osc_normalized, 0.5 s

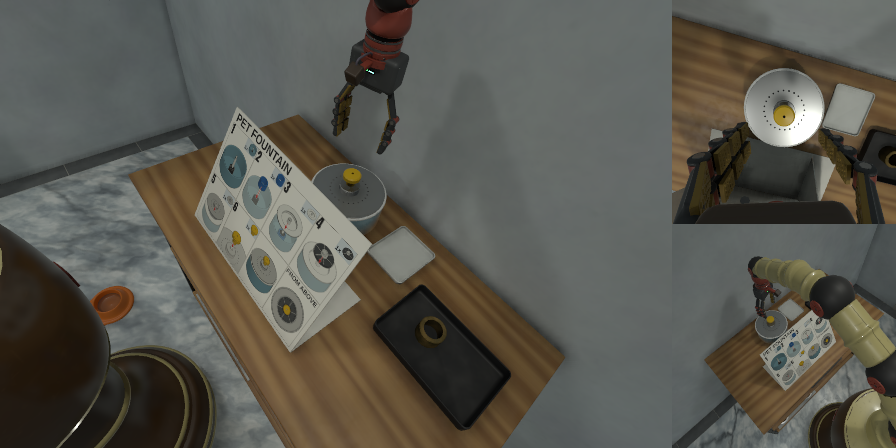R 728 -288 257, 0 0 -100, 0 -100 0, 90. Base. Camera 190 -510 687, 56 25 -79, 54 -83 12

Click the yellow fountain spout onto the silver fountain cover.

done
